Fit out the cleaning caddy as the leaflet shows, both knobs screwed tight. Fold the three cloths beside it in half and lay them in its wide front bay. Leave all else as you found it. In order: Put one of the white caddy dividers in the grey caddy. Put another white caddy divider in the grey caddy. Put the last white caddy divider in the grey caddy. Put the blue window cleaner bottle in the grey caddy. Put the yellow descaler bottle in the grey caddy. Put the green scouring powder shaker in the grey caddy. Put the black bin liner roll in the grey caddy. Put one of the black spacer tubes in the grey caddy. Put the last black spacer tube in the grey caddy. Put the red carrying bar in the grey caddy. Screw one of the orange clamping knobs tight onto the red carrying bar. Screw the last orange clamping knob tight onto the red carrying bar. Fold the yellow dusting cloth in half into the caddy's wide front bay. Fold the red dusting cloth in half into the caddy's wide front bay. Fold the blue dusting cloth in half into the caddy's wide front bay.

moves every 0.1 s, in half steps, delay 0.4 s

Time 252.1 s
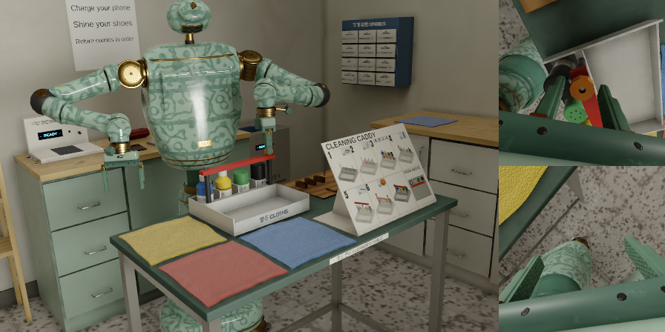C516 R380628636501599483400500492110e313552663 L506608666501600500518500402045e560564713

L500500500496378501500
L500500502496378501500
L500498502498378500500
L500498500498378500500
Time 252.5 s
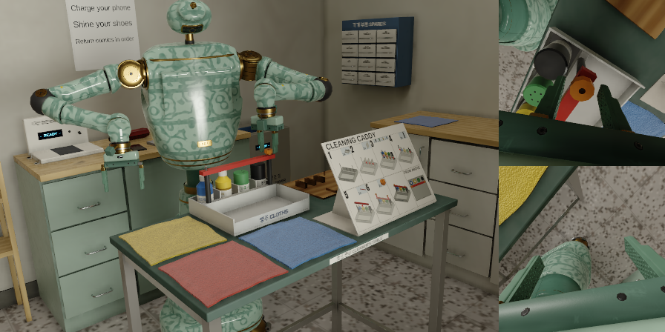C516 R380628636501599483400500492110e313552663 L506608666501600501588499453045e561558712

L500498500498378500500
L500498500498378500500
L500498500498378500500
L500500500498406500500
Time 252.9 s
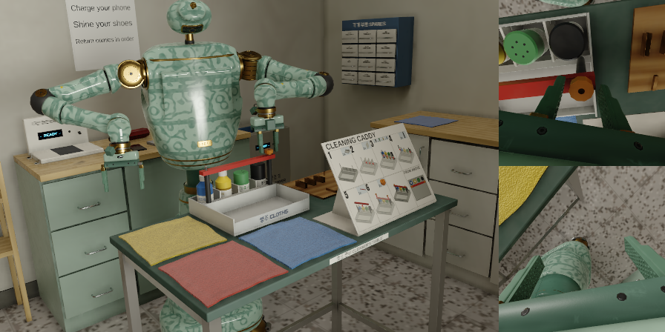C516 R380628636501599483400500492110e313552663 L506608666501600500592499540045e563553711

L500500500498452500500
hold
hold
hold
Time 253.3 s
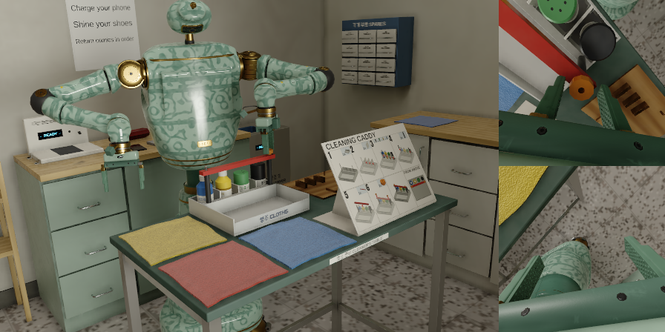C516 R380628636501599483400500492110e313552663 L506608666501600500526499597045e563549710

hold
L500500500500500500494
hold
hold
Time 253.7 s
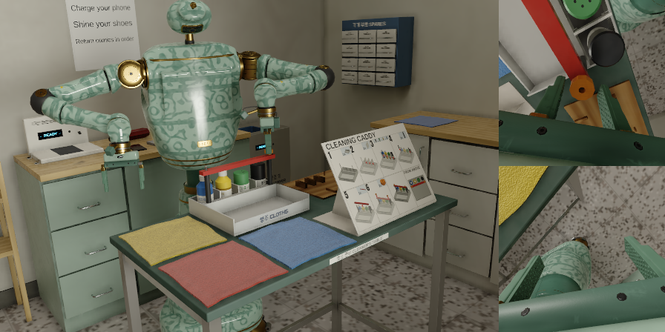C516 R380628636501599483400500492110e313552663 L506608666501600500505500600045e563548710

L500498500500500500494
hold
L500500502500500500494
hold
L500500500500500500494
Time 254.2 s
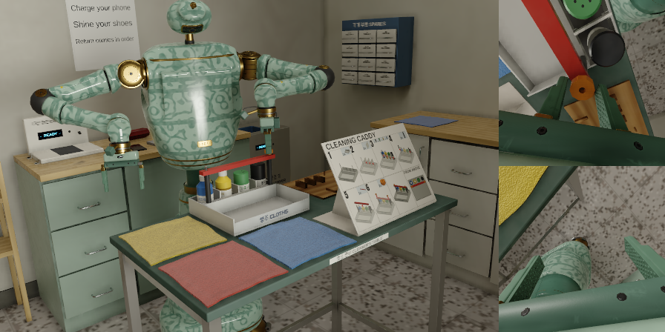C516 R380628636501599483400500492110e313552663 L506608666501600500505500600039e563548710

hold
hold
hold
hold
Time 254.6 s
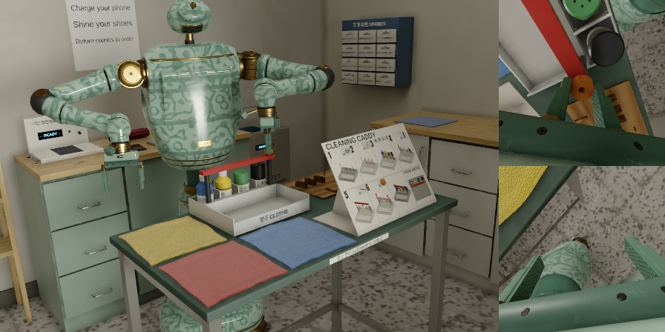C516 R380628636501599483400500492110e313552663 L506608666501600500505500600029e563548710

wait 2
L500500500500518500500
L500500500502550500500
L500500500502574500500
L500500500502580500500
L500498500502580500500
L500498502504582499500
L500498502504582499500
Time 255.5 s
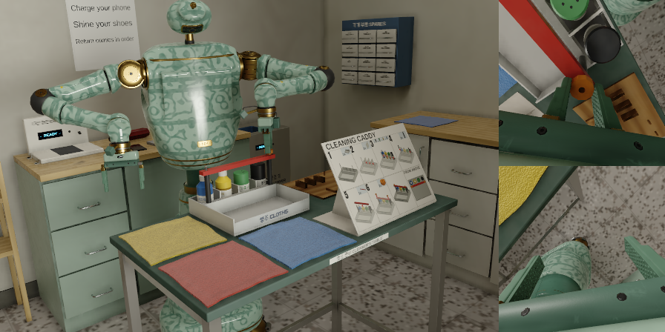C516 R380628636501599483400500492110e313552663 L506608666501600500528500596029e563548710

L500498500504582497500
L500498500502582498500
L500498500502582498500
L500498502502582498500
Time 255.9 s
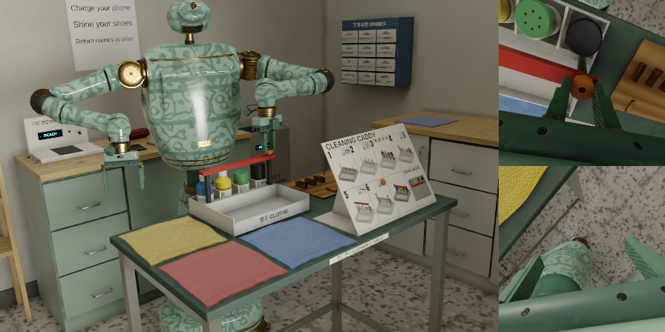C516 R380628636501599483400500492110e313552663 L506608666500600500577500564029e563551711

L500498502502582498500
L500498502502582498500
L500498502502582498500
L500498502502580498500
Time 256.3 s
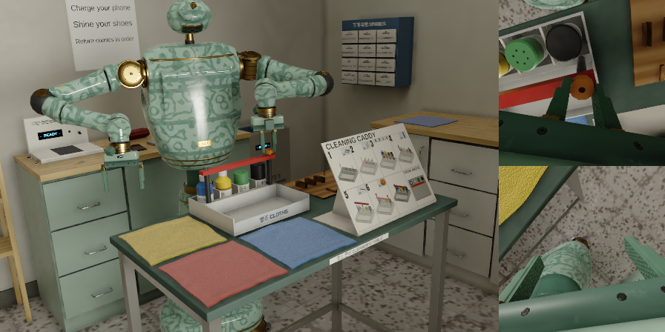C516 R380628636501599483400500492110e313552663 L506608666500600500600500509029e563553711

L500498502502580498500
L500498502502580498500
L500498502502582498500
L500498502502582498500
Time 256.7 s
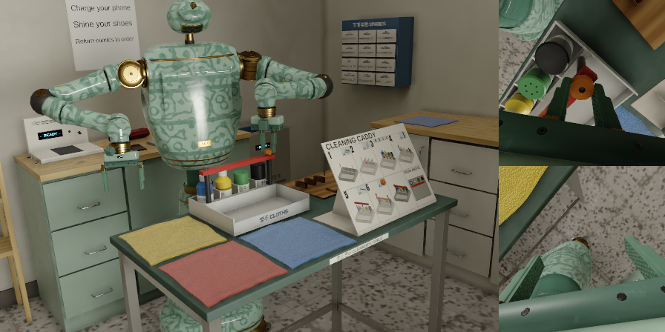C516 R380628636501599483400500492110e313552663 L506608666500600500587500451029e562556712

L500498502502580498500
L500498502502572498500
L500498502502562498500
L500498502502538500500
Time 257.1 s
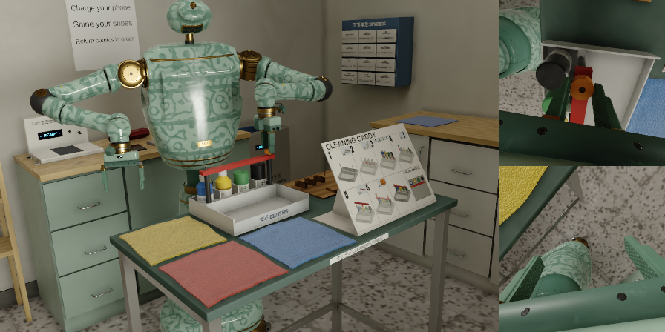C516 R380628636501599483400500492110e313552663 L506608666500600500545500411029e562559712

hold
hold
hold
L500500502500500500516
